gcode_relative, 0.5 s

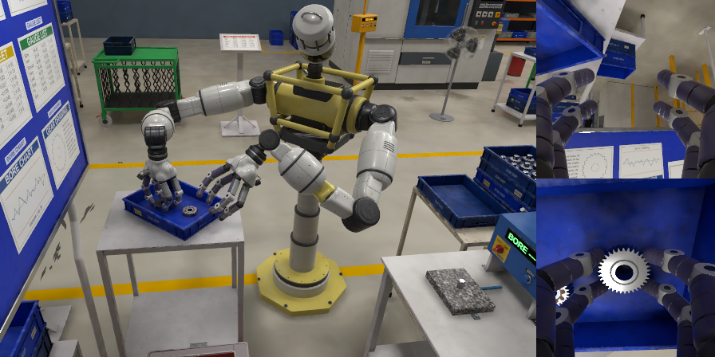R 747 -370 32, 0 0 -100, -2 -100 0, 60, tips 30 -45 234, 29 40 234, -29 40 234, -29 -43 234. L 801 -8 198, 67 -31 -67, 42 91 0, 99, tips 29 63 235, 29 -62 235, -29 -63 235, -29 63 235. Camera 1762 906 1063, -72 -49 -49, -58 82 4

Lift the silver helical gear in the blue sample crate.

T1 G91 G1 X0.0 Y0.2 Z-2.6 A0.0 B0.0 C0.0 S72.2
T1 M100 (thumb) 0.5 -32.7 7.6
T1 M100 (index) 0.0 46.0 13.7
T1 M100 (middle) 0.0 45.3 13.7
T1 M100 (ring) 0.0 -44.3 12.6
T2 G91 G1 X0.1 Y-0.2 Z0.0 A0.0 B0.0 C0.0 S99.5
